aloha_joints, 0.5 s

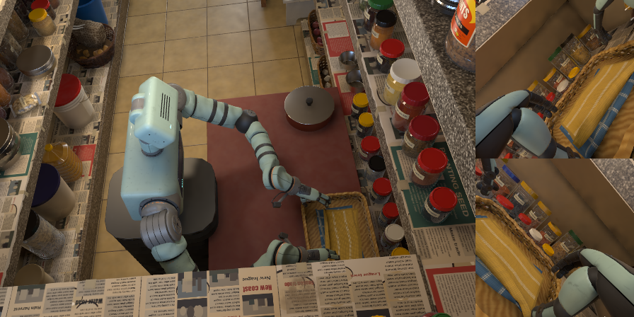R joints 21 44 -11 115 41 -76 56, 545 -294 899, 31 0 -95, 95 0 31, 56, tips 12 5 105, 18 74 105, 4 74 105. L joints 64 14 -59 90 33 -89 91, 547 -94 900, 30 -8 -95, -92 25 -31, 67, tips 12 0 105, 18 -79 106, 3 -79 106. Torso joints 241. Base. Camera 380 -713 2270, -6 52 -85, 99 -5 -11
[1.112, 0.238, -1.034, 1.569, 0.572, -1.546, 1.586, 0.83, 0.012, 0.000, 0.105, 0.018, -0.079, 0.106, 0.003, -0.079, 0.106, 0.373, 0.766, -0.198, 2.001, 0.720, -1.332, 0.976, 0.70, 0.012, 0.005, 0.105, 0.018, 0.074, 0.105, 0.004, 0.074, 0.105, 0.241, 0.000, 0.000, 0.000]

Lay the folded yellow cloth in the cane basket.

[1.075, 0.198, -0.936, 1.840, 0.724, -1.944, 1.688, 0.87, 0.012, 0.002, 0.105, 0.018, -0.080, 0.105, 0.003, -0.080, 0.105, 0.300, 0.863, -0.071, 2.289, 0.925, -1.595, 1.133, 0.86, 0.013, -0.002, 0.105, 0.018, 0.081, 0.106, 0.004, 0.080, 0.105, 0.241, 0.000, 0.000, 0.000]
